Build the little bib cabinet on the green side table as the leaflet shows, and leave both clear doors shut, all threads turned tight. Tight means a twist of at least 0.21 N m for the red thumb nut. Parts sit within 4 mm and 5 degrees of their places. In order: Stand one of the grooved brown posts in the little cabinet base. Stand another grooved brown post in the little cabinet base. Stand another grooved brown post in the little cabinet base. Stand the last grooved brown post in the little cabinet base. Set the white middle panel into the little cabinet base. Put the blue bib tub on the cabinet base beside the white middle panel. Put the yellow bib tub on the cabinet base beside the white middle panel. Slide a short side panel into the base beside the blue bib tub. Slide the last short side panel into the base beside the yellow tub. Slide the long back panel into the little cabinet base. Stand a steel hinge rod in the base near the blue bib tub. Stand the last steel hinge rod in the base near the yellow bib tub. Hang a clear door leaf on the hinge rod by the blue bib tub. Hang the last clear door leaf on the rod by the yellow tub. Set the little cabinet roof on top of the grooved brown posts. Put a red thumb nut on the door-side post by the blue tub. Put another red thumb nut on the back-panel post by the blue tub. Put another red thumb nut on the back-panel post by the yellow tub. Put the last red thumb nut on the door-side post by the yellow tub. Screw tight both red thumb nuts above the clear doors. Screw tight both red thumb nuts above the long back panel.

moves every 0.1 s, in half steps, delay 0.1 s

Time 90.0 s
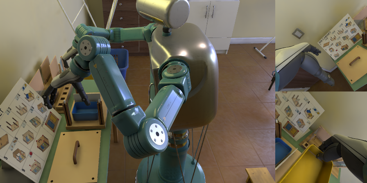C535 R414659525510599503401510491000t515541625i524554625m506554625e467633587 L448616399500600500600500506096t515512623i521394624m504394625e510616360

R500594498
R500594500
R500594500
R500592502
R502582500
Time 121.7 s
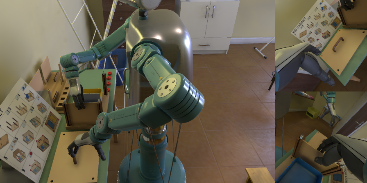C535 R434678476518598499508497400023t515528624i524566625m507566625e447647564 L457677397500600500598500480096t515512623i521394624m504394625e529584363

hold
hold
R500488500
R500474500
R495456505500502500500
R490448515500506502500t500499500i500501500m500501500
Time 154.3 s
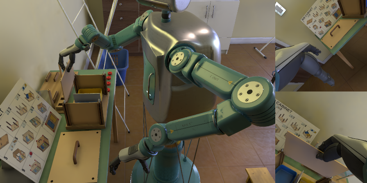C535 R411647508484597483401484499000t515540625i525553626m506554625e464641577 L497677382500600500600500497096t515512623i521394624m504394625e574584360

R500506500t503519493i496489496m500492496
R500514500500502500500t503517494i497490496m500493496
R500528500498502498500t503515494i497491496
R500540500498502498500t503515495i498492497m499494497
R500552500t503514495
R500558500i498493497m499495497
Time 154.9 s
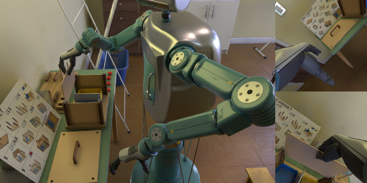C535 R411654508485597482401485500000t515540625i524553626m506554625e468645578 L497677382500600500600500497096t515512623i521394624m504394625e574584360

R500560500t503513496m500495498
R500562500
R500562500
R500558500e519512507
R500550500t503512496
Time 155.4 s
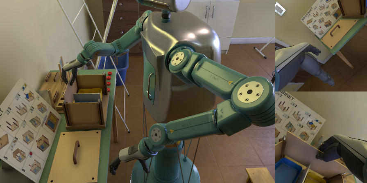C535 R411669508485597482401485500000t515540625i523554625m507555625e473649580 L497677382500600500600500497096t515512623i521394624m504394625e574584360

R500540502
R502526500i499493498
R502514500t502509497i499495498m499496498
Rt501503499i500498499m500499499
Rt500499500i499500500m500501500
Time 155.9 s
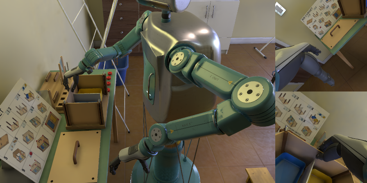C535 R411678508485597482401485500000t515540625i524554626m507555625e476651581 L497677382500600500600500497096t515512623i521394624m504394625e574584360

Rt500499500i499501500
Rt500499500i499502500m500502500
Rt500498500i500503500m500503500
Rt500494500i500506500m500506500
Rt500490499i500510500m500510500
Rm500508500
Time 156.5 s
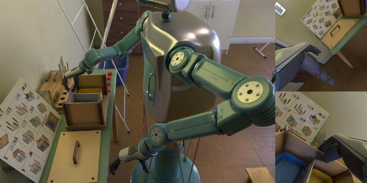C535 R411678508485597482401485500008t515536625i523558626m507559625e477651581 L497677382500600500600500497096t515512623i521394624m504394625e574584360

Ri501505500
Rm500501500
hold
hold
hold
R500496500 L500496500
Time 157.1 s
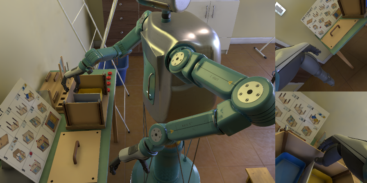C535 R411678508485597482401485500024t515527624i524566626m507566625e477651581 L497677382500600500600500497096t515512623i521394624m504394625e574584360

R500482500e515502484 L500482500e498480500
R500464500e526496474 L500466500e498462498
R500452500e529486470 L502452500e498450498
R500446500e523480469 L502446500e500446500
R500450500e520476473 L500450500e502450500
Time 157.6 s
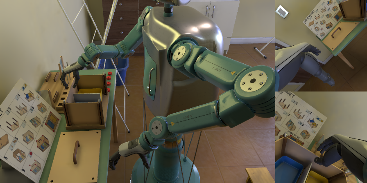C535 R411670508485597482401485500024t515527624i524566626m507566625e480650577 L498669382500600499600500497096t515512623i521394624m504394625e574577360

R500456500e518474478 L498456500e500456498
R500462500e517474480 L500460500e500460498
R500464500e518474478 L500462500e500462498
R500466500e520476475 L500466500e498464498
R498476500e524478473 L500476500e495472495
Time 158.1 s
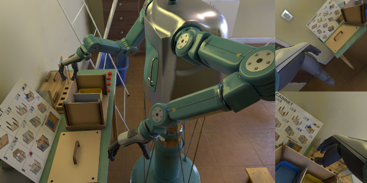C535 R411657509485597482401485500024t515527624i524566626m507566625e487642569 L497656382500600500600500497096t515512623i521394624m504394625e574563360

Re522492477 Le495486495
hold
hold
R500496500500500500500
hold
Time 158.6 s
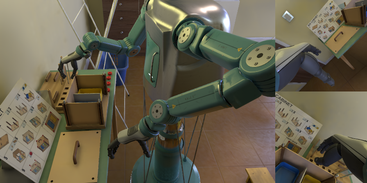C535 R411657508485597482401485500024t515527624i524566626m507566625e489641566 L497655382500600500600500497096t515512623i521394624m504394625e573561359

hold
R500500500 B495497506
B485492515
B475486526
L506496503 B466480535
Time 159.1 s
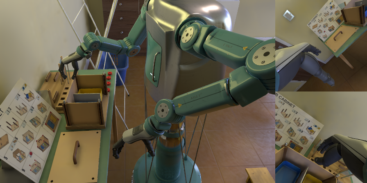C535 R414657507486597482401486497024t515527624i524566626m507566625e490641567 L504656383500600500600500500096t515512623i521394624m504394625e579561362

B459476542
B453472548
B449469554
B446467558
B445467559
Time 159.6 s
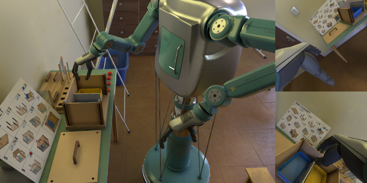C535 R436656504490597480404485477024t515527624i524566626m507566625e498641579 L549655401500600500598500521096t515512623i521394624m504394625e628561397

B445467558
B447468556
B451470552
B456474546
B462478539
